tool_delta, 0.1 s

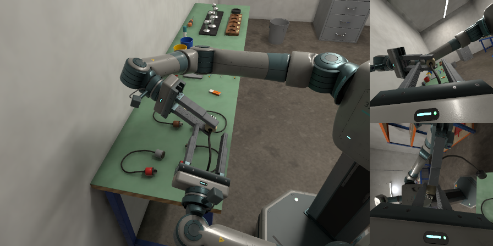R 57 492 506, 80 39 -45, -31 92 25, 31. L 55 498 485, 22 -20 96, 93 34 -14, 69. Camera 829, -2 69 73, 100 3 0

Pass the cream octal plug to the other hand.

R500500500500500500490 L500500517501501500494
